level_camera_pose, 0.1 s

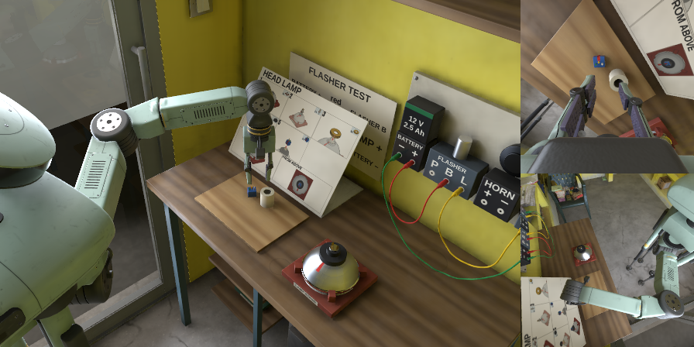R 8 854 1044, 0 100 0, 100 0 4, 39. Base. Camera 965, 1 63 78, 100 -1 0
R502714511500600500600500504039 B500500500

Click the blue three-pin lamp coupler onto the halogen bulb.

R498720517501600500600500510039
